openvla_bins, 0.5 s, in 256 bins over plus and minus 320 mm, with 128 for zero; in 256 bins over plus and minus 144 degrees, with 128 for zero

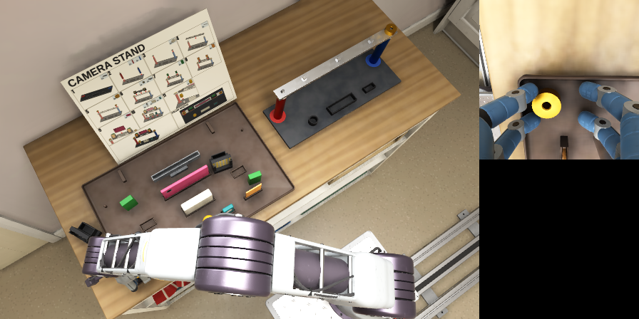R -283 290 1039, 0 34 94, -56 -78 28, 44, tips 19 -30 146, 18 30 147, -18 29 147, -18 -30 147. Camera 1097, 0 -34 -94

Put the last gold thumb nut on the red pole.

126 124 129 128 128 128 87 128 128 128 128 128 128 128 128 128 128 128 128
